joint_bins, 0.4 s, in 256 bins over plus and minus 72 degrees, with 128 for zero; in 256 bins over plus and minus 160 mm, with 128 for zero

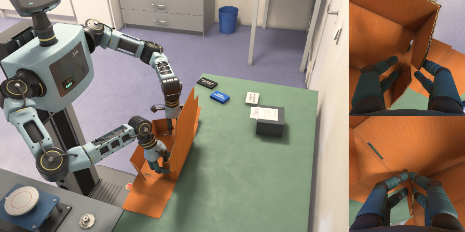R joints 56 34 -73 97 45 -79 -6, 528 -114 839, 34 1 -94, 37 91 15, 0, tips 18 -4 130, 19 10 132, -19 10 131, -19 -3 127. L joints 58 28 -68 90 61 -95 -10, 482 104 852, 0 1 -100, -41 91 0, 33, tips 19 24 131, 19 -26 131, -19 -26 131, -19 24 131. Torso joints 699. Base. Camera 896 -790 1770, -31 69 -65, 93 36 -7

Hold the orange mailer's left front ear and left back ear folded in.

128 128 128 128 128 128 128 0 128 128 128 128 128 128 128 129 128 128 128 128 129 127 127 125 130 128 117 41 128 123 128 128 132 128 128 132 128 128 123 128 128 128 128 128
